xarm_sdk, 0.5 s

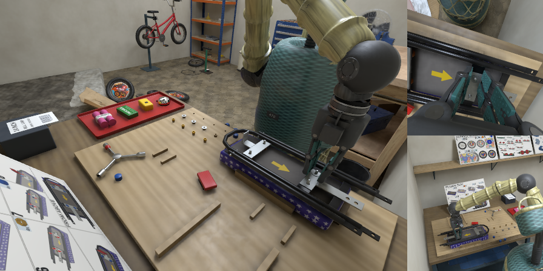R 528 327 90, 0 0 -100, -8 100 0, 22. Camera 978 428 415, -55 -62 -56, -77 64 5
arm.set_servo_cartesian([528.0, 327.0, 89.7, -179.9, -0.1, -175.6])
arm.set_gripper_position(169)

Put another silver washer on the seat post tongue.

arm.set_servo_cartesian([531.0, 299.9, 114.4, -179.9, -0.1, -175.6])
arm.set_gripper_position(214)
